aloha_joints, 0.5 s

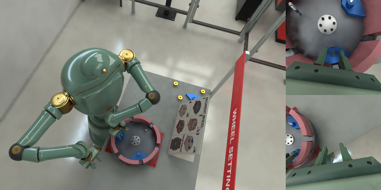R joints 105 78 -107 135 -133 81 26, 404 -303 1030, 37 8 -93, 20 -98 0, 39. L joints 93 -5 -111 108 -148 100 96, 351 -60 933, 35 5 -93, 13 -99 0, 39. Torso joints 371. Base. Camera 654 -259 2307, -28 34 -90, 68 73 6
[1.618, -0.083, -1.940, 1.878, -2.578, 1.737, 1.669, 0.35, 1.841, 1.364, -1.871, 2.352, -2.324, 1.407, 0.453, 0.35, 0.371, 0.000, 0.000, 0.000]

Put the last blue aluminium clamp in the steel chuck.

[1.795, 0.111, -1.814, 2.100, -2.449, 1.816, 1.597, 0.35, 1.841, 1.362, -1.871, 2.352, -2.325, 1.408, 0.454, 0.35, 0.371, 0.000, 0.000, -0.001]
